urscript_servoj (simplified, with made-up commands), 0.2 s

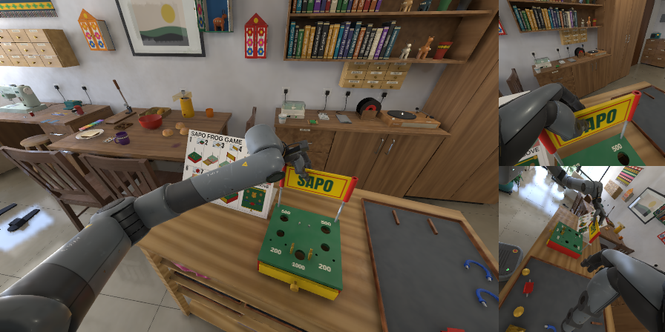R joints -23 78 55 98 117 -104 -53, 363 -539 1162, 1 -1 -100, 53 85 0, 96, tips 17 -13 122, 29 106 123, 6 107 125, -18 106 121. L joints 60 33 -49 105 49 -63 71, 593 -115 1107, -9 -52 -85, -96 26 -6, 1, tips 17 -40 122, 24 -58 124, 6 -58 124, -14 -58 120. Torso joints 690. Base. Head 7 36. Camera 137 10 1461, 81 10 -58, 12 -99 0
right: servoj([-0.3927, 1.3566, 0.9588, 1.7025, 2.0449, -1.8159, -0.9173])
right: rq_move(0)
right: set_thumb([0.017, -0.013, 0.122])
right: set_index([0.029, 0.106, 0.123])
right: set_middle([0.006, 0.107, 0.125])
right: set_ring([-0.018, 0.106, 0.121])
left: servoj([1.0412, 0.5688, -0.8630, 1.8392, 0.8557, -1.0999, 1.2339])
left: rq_move(251)
left: set_thumb([0.017, -0.040, 0.122])
left: set_index([0.024, -0.058, 0.124])
left: set_middle([0.006, -0.058, 0.124])
left: set_ring([-0.014, -0.058, 0.120])
set_torso([0.690])
set_base([0.000, 0.000, 0.0000])
set_head([0.1232, 0.6236])

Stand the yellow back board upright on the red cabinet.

right: set_index([0.030, 0.106, 0.124])
right: set_ring([-0.018, 0.107, 0.121])
left: servoj([1.0323, 0.5696, -0.8660, 1.8398, 0.8496, -1.0927, 1.2322])
left: rq_move(255)
left: set_thumb([0.023, -0.073, 0.104])
left: set_index([0.023, -0.034, 0.113])
left: set_middle([0.006, -0.045, 0.117])
left: set_ring([-0.014, -0.055, 0.119])
set_base([0.000, 0.000, -0.0003])
